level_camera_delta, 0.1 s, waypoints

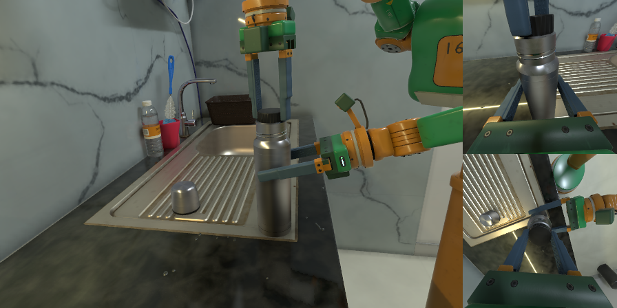R 61 102 469, 3 100 -1, 78 -2 -63, 45. L 53 206 471, -93 26 26, 26 -1 96, 64. Camera 342, -3 35 94, 100 7 0

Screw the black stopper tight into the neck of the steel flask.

R499501501502501501515 L500500500499500500490
